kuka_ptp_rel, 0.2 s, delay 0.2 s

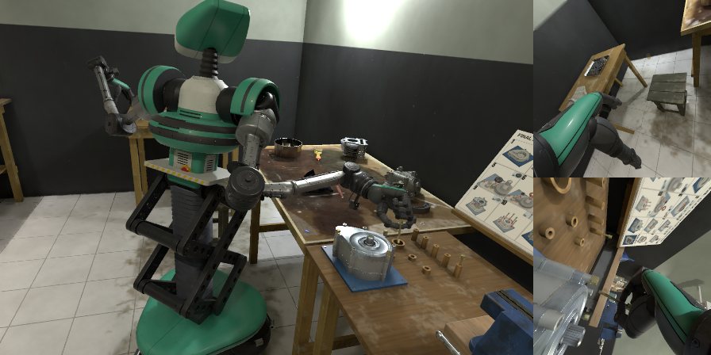R joints -48 13 63 126 -24 -80 10, -22 -701 149, -83 -46 -31, 45 -89 11, 0, tips 19 38 106, 19 52 108, 7 45 65, -10 42 58, -21 41 52. L joints 5 50 79 90 59 -115 -44, 241 677 226, 0 0 -100, -100 0 0, 96, tips 15 12 123, 21 -106 124, 4 -106 125, -13 -107 122, -28 -104 102. Torso joints 199. Base. Camera -838 -746 581, 81 44 -39, 50 -86 6

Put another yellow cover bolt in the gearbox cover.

R: PTP_REL {A1 2.28, A2 2.79, A3 -0.73, A4 -1.90, A5 -0.68, A6 -5.64, A7 -1.80}
L: PTP_REL {A1 0.02, A2 -0.01, A3 -0.07, A4 0.10, A5 0.01, A6 0.00, A7 0.09}
